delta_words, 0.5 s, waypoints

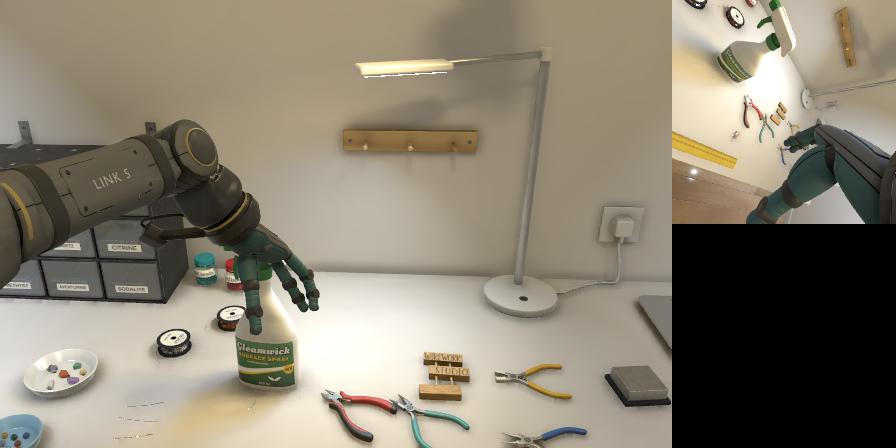R -67 381 597, 26 87 -41, 51 23 83, 81, tips 13 -10 103, 18 89 104, 3 90 105. Camera 679, -1 41 91, 100 1 0

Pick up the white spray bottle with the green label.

R right 35 down 48 away 24 tipnear 86 ccw 67 tipright 28
